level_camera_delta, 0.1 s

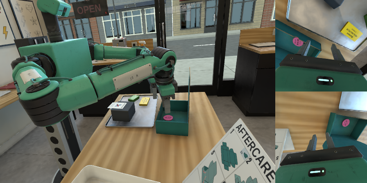R 82 321 583, 5 98 17, -8 -16 98, 31. L 53 395 895, -3 100 3, -11 -3 99, 71. Base. Camera 525, -4 38 92, 99 11 0

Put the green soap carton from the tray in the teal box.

R500500500 L462502562504473504503 B500500500
